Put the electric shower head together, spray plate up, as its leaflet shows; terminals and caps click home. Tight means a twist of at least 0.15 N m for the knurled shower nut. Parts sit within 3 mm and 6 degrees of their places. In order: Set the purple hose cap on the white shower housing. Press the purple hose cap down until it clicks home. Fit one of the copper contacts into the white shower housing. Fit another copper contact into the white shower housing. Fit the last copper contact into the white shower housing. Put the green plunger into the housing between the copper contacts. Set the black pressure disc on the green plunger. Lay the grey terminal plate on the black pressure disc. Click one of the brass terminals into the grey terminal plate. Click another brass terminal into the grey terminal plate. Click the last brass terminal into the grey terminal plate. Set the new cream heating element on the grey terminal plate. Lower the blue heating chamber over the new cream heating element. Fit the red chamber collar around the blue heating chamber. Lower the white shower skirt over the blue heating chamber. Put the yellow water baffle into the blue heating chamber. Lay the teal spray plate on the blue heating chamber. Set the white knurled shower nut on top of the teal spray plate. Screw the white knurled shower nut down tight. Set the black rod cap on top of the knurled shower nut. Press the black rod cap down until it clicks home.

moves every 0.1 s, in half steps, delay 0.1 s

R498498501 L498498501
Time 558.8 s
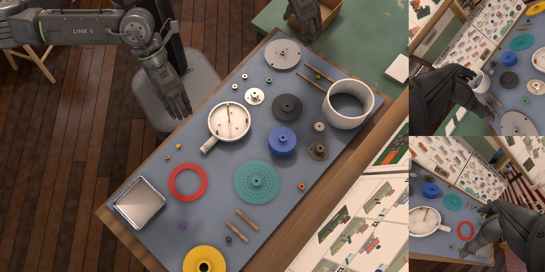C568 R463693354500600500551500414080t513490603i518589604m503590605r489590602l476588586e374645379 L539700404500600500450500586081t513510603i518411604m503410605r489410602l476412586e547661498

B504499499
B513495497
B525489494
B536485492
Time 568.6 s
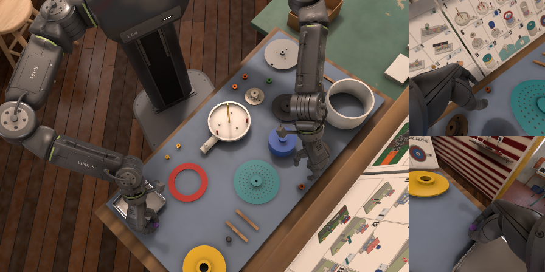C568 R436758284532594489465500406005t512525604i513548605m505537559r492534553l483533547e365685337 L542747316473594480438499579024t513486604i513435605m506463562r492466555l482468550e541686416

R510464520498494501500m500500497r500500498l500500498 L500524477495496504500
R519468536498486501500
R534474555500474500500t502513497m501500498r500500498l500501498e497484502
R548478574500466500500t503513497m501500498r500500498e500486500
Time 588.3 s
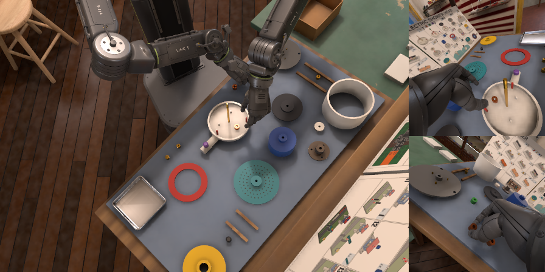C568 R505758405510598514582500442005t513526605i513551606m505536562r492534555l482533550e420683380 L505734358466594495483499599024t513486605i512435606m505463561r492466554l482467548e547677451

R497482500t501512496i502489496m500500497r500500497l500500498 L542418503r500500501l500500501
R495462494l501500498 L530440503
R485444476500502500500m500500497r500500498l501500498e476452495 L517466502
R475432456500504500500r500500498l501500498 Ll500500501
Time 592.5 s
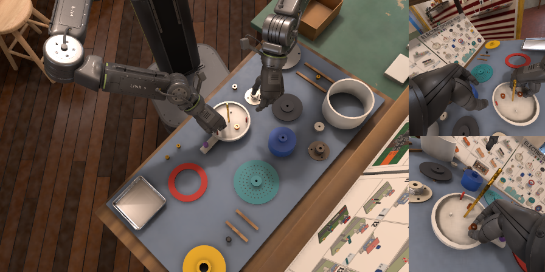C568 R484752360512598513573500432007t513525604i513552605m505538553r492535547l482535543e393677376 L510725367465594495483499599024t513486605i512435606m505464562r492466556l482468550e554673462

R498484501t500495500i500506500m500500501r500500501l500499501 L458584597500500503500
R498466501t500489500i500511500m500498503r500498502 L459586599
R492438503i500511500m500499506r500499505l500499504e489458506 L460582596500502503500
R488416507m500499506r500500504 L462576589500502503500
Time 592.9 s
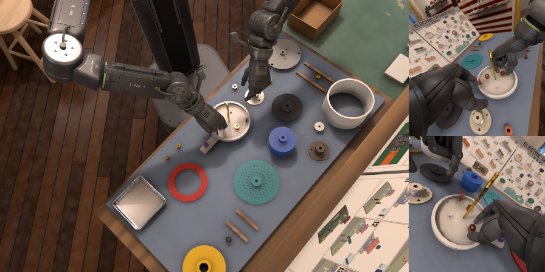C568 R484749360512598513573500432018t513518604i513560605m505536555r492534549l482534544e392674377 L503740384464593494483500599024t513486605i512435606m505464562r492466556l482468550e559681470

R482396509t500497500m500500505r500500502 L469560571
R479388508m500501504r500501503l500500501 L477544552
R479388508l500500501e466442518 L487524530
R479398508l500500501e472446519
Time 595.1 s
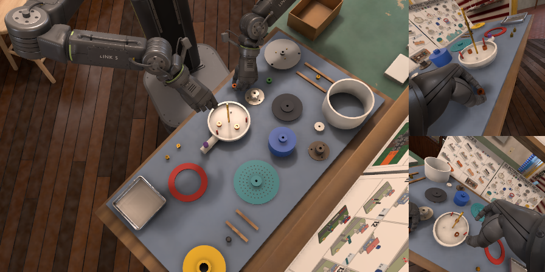C568 R478717362512598513573500432025t513513604i513565605m505537562r492534555l482533550e382658381 L497758396463593494483500599006t513476605i514452606m505464562r492466556l482468550e560693473

Lt500490497i501511496m500500498r500500498l500499498
Lt501486495i502514494m500500497l501500498
Li502513495r500500497l501500498
L498498501i502512495m500500497l501500498
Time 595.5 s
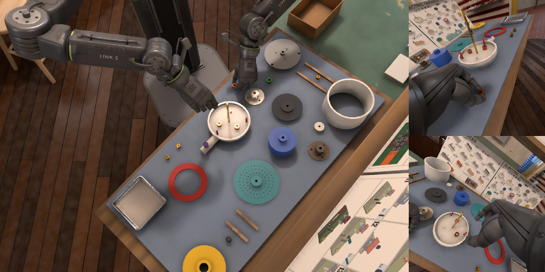C568 R478717362512598513573500432025t513513604i513565605m505537562r492534555l482533550e382658381 L497758396463593494483500599005t513476605i513454606m505463560r492466554l482467548e560693473

L499486498r500500498
L499472496t501488497i502510496m500500497r500500498l500500498
L497462482t501493498i501507498r500500498l500500498
L493460468i501506498m500500498r500500498
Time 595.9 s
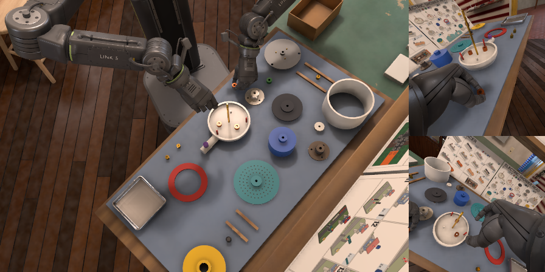C568 R478717362512598513573500432025t513513604i513565605m505537562r492534555l482533550e382658381 L497755395464593494483500598005t512476604i514453606m505463557r492467551l483467546e560691473

L489460443r500499499l500499499
L485460424e471466439
L484460412498500501500e463468431
L485464414r499499500e462468433
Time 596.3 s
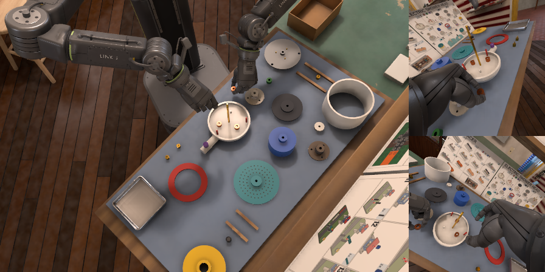C568 R478717362512599513573500432025t513513604i513565605m505537562r492534555l482533550e382658381 L496749387463593494483500599005t512476604i513452606m505463555r492466550l482466545e557687466

L487478430t501492498i501508497r499499499e466484448
L491496449t502490498i502510497l500499499
L494512469t502489497i502511496m500499498r500499498
L498526484t502490498i502509497
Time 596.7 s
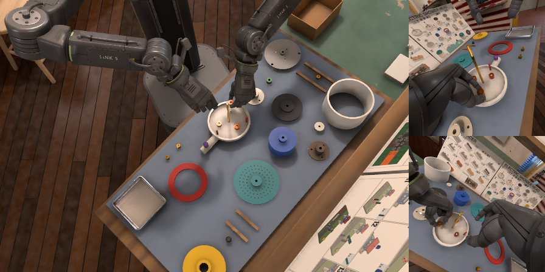C568 R478717362512598513573500432025t513513604i513565605m505537562r492534555l482533550e382658381 L494746373463593494483500599005t513475604i514453606m505463555r491465549l482466544e551684456

L498522494t501494499i501506498m500500499
L499512498500500500500m500500501r500500501l500500501
hold
Lm500500502
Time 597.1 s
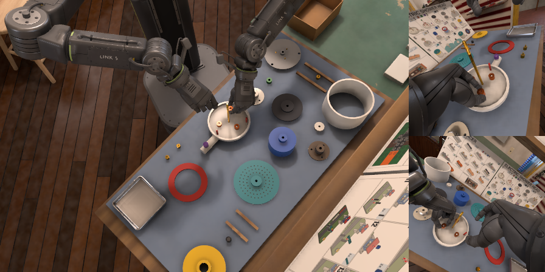C568 R478717362512598513573500432025t513513604i513565605m505537562r492534555l482533550e382658381 L494749371463593493483500599006t513476605i514452606m505463554r492464549l482465544e550686455

L500498503
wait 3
L502498503
hold
hold
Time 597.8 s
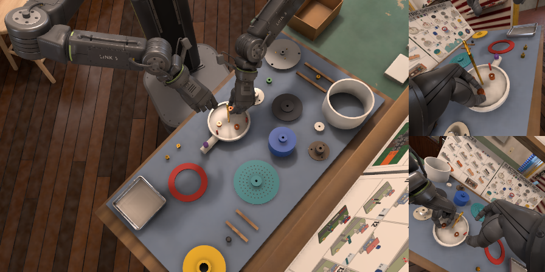C568 R478717362512598513573500432025t513513604i513565605m505537562r492534555l482533550e382658381 L494749371463593493483500599006t513476605i514452606m505463556r492464549l482465545e550686455

hold
hold
L497502500503500498500
L496506498504500495500t502493498i500506498r500501501l500501501
L496510498504500495500
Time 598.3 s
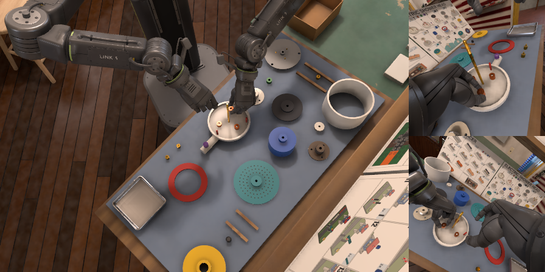C568 R478717362512598513573500432025t513513604i513565605m505537562r492534555l482533550e382658381 L494749371464593495483499599006t513476605i514452606m505463556r492465550l482466545e550685454

L497512500
L498514501
L500514503
hold
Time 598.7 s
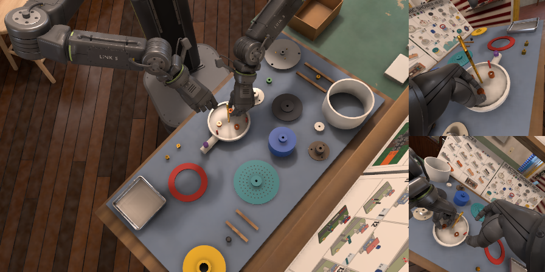C568 R478717362512598513573500432025t513513604i513565605m505537562r492534555l482533550e382658381 L494752370465594495483499599006t514475604i513452606m505463556r492465550l482466546e549687453

hold
hold
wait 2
L498502501
hold
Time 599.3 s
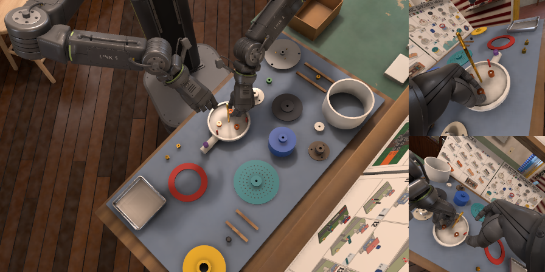C568 R478717362512598513573500432025t513513604i513565605m505537562r492534555l482533550e382658381 L494752371465594495483499599006t514475604i513452606m505463556r492465550l482466546e549687453

Lt500493499i501507498
Lt500492498i501508497r500499499l501499499
Lt500490498i501510497m500500499r500499498
Lt501489497i502511496m500500498l500499498
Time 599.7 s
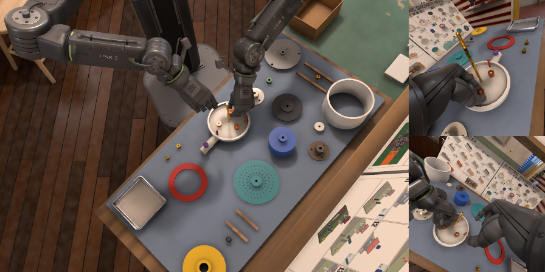C568 R478717362512598513573500432025t513513604i513565605m505537562r492534555l482533550e382658381 L494752370465594495483499599006t513476605i513452606m505463556r492465550l482466545e549687453

Lt501488496i502512496r500499498
L500498503t501487496m500500498
Ll500500499
hold
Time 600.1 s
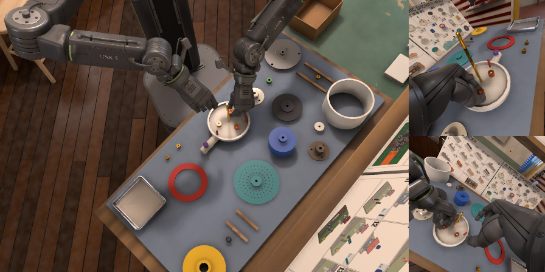C568 R478717362512598513573500432025t513513604i513565605m505537562r492534555l482533550e382658381 L494752370465594495483499599005t513475604i513453606m505462554r492464548l482465543e549687453

hold
L500500503t501491498i501509497
L500502503t500498499i500503499
Lt500501500i500499500
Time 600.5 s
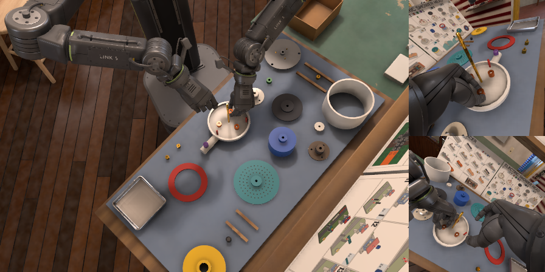C568 R478717362512598513573500432025t513513604i513565605m505537562r492534555l482533550e382658381 L494752370465594495483499599005t513475604i513453606m505463553r492464547l482465543e549687453

R500496503 Lt500501500i500498500
R502486503502500499500 Lt501501500i500497500
R506474505502498499500 L500500503t500502500i499497500
R514476512503498498500 L501486502t500506500i499491500m500500502r500500501l500500501
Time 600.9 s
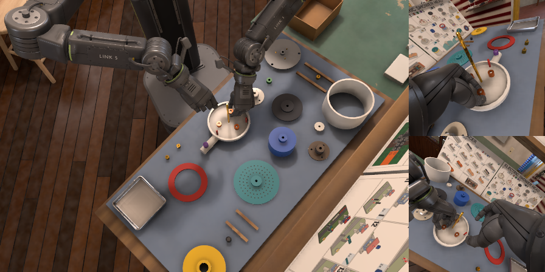C568 R478715362512598513573500432025t513513604i513565605m505537562r492534555l482533550e382657382 L494752370465594495483499599008t513478604i514451606m505463553r492464547l482465543e549687453

R524488522505496496500 L502468503t500512500i499482499m500500503r500501504l501502502
R542514536506496495500 L511450502t500515500i500480499l501502504
R556536548506494495500 L524444505500498500500t500516500i500482500m500502504r500502504l500501503
R571556557505494494500e569520485 L543456507500494500500t500513500i500488500m500501506r500500503l500500502
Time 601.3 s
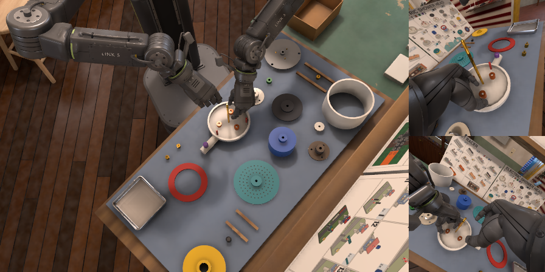C568 R482714365514598516575500433025t513513604i513565605m505537562r492534555l482533550e384657381 L494748370465594495483499599027t513488605i513435605m505463556r492465551l482467545e550685454

R577566562505494494500e580524487 L564472509498488501500t500507500m500500505r500500502l500500501
R581570564507494492500e584532489 L588494511498484501500t500501500m500499503r500500502l500500501
R581572567508494494500 L608510514498480501500t500498500l500500501e532500549
R581572567508494494500 L618520516498480501500m500500501l500500501
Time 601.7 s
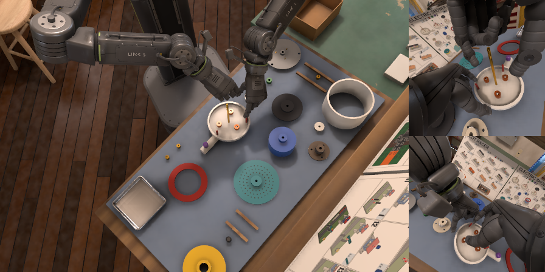C568 R495725376516597520577500436025t513513604i513565605m505537562r492534555l482533550e397661379 L504743372465593493477499597044t513500605i513424605m505463562r492465554l482467547e554682460

R581572567507494492500 L619522515498480501500r500501501l500500501
R581572567507494492500 L614522514498480501500l500500501
R579572565507496492500 L605520513498482501500l501500502
R577568562507496492500e585564516 L584516512498486501500
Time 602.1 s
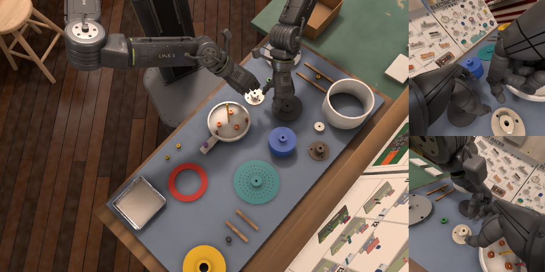C568 R511739389519595526580501440025t513513604i513565605m505537562r492534555l482533550e416673379 L527747374465593487464500593042t513498605i513423605m505463562r492466555l482467549e560684471

R571562557507496492500 L562510509500490500500e506500515
R555550546505496494500 L534504505500494500500
R537536532
R519520518500498497500 L498500501
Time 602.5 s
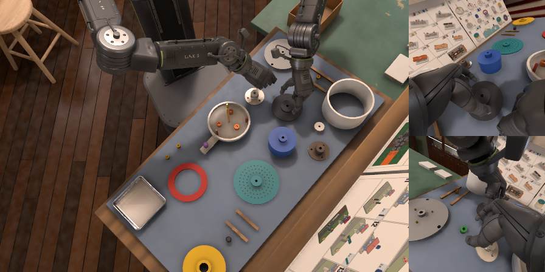C568 R523749399521593530581501442025t513513604i513565605m505537562r492534555l482533550e426682383 L538749376465593485459500591042t513498605i513423605m505463562r492466555l482467550e561684473

hold
hold
hold
hold
